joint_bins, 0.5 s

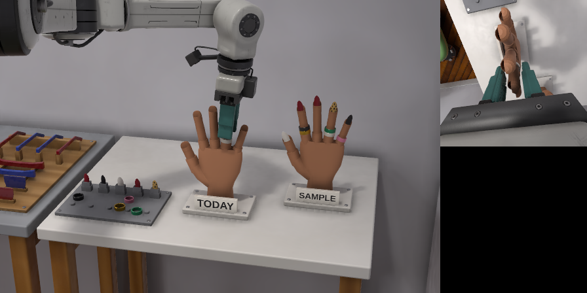R joints -21 77 91 61 -75 -87 44, 906 -120 171, -1 10 -99, 100 8 0, 30. Torso joints 519. Base. Camera -385 -508 711, 88 27 -39, 30 -95 0

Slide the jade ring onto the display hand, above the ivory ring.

106 147 120 162 113 109 120 82 127 128 128 128
